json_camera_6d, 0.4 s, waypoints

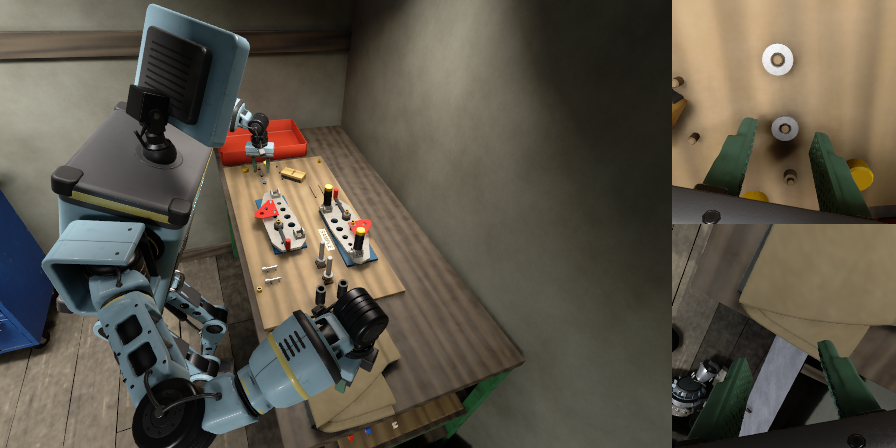R 23 305 713, -8 74 67, 45 -57 69, 52. L -319 -234 1497, -8 74 67, -100 -3 -8, 42. Base. Camera 903, 9 -74 -67
{"right": {"position": [0.023, 0.305, 0.713], "rotation": [-0.890, -0.357, 0.284, 0.449, -0.571, 0.688], "gripper": 0.052}, "left": {"position": [-0.319, -0.234, 1.497], "rotation": [0.040, 0.670, -0.742, -0.996, -0.034, -0.085], "gripper": 0.042}, "base": [0.000, 0.000, 0.000]}

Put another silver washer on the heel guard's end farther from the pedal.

{"right": {"position": [0.023, 0.305, 0.713], "rotation": [-0.883, -0.370, 0.290, 0.462, -0.567, 0.682], "gripper": 0.052}, "left": {"position": [-0.321, -0.222, 1.507], "rotation": [0.040, 0.670, -0.741, -0.996, -0.034, -0.084], "gripper": 0.042}, "base": [0.000, 0.000, 0.000]}
